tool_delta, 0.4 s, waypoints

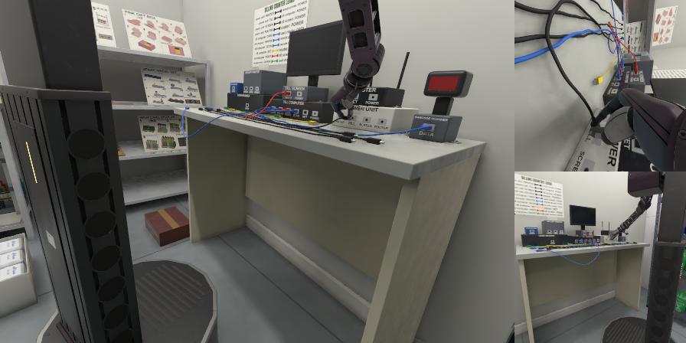R 283 49 756, 51 77 39, -61 0 80, 2, tips 13 29 104, 13 49 106, 5 38 54, -8 36 48, -18 35 43. Base. Camera 939, 2 31 95, 100 -6 0

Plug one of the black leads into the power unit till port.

R493500506500500500499t501507498i501493498m500500500r500499500l501499500 B500500500
